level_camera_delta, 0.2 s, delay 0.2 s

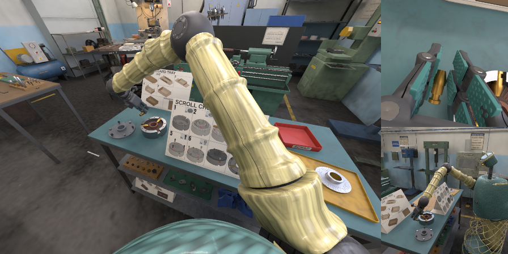R -308 452 723, 28 84 47, 86 0 -51, 19. Base. Head -20 40. Camera 553, 0 64 76, 100 0 0

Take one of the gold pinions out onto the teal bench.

R489560514502516499493 B500500500
